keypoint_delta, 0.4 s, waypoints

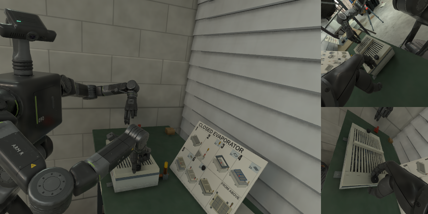R -57 496 756, 0 100 1, 14 -1 99, 39, tips 16 22 125, 24 72 125, 8 79 126, -10 41 66, -22 39 59. L -161 440 1164, 0 100 0, -7 0 100, 53, tips 15 -13 124, 24 -81 125, 7 -81 125, -10 -40 66, -21 -39 59. Base. Camera 609, 3 27 96, 99 -10 0

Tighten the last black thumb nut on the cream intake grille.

R521502526501499503500500494t500500500i500500500m499493499r500500500l500500500 L503501500500500503500500494t500501500i500499500r500500500l500500500 B500500500
